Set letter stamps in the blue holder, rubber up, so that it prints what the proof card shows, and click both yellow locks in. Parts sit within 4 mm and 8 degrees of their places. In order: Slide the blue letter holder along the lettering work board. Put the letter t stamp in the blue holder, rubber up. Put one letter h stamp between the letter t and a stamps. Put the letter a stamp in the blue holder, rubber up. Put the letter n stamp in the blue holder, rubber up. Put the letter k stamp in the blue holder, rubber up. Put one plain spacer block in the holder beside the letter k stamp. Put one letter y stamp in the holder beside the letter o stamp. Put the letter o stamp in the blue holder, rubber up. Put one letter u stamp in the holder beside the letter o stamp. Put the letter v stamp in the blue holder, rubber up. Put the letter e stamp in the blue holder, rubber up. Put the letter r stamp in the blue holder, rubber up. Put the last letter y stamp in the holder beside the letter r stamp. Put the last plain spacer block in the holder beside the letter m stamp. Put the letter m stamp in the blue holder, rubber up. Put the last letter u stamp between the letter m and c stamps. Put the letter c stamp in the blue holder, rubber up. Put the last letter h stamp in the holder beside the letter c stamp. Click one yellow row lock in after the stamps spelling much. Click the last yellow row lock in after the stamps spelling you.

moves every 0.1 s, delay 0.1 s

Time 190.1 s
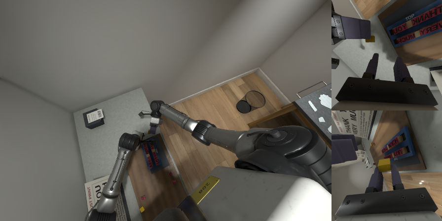C568 R479704291471546416504588547023e550654279 L464693284511597523467525409040e439650195 E460569

R496492501478516497500 L509491532505508501500
R498495500488508498500 L505496515503504500500
L502499505
L500500500
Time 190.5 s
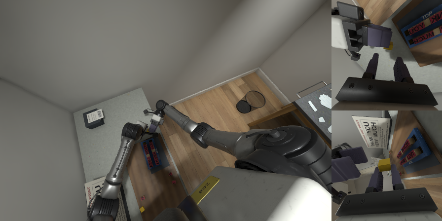C568 R478701291459529413513596526023e548654278 L467690293513596526460529413040e440649202 E460569

hold
L500502500
L501511502e500499502
L502520505
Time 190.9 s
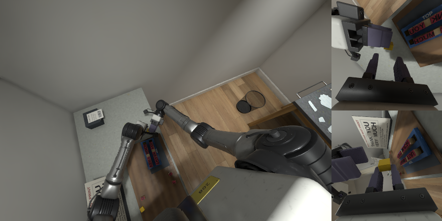C568 R478701291460530413513596527023e548654278 L467692293513596527460529413040e440649202 E460569

L503524506
L503523506
L502514504
hold
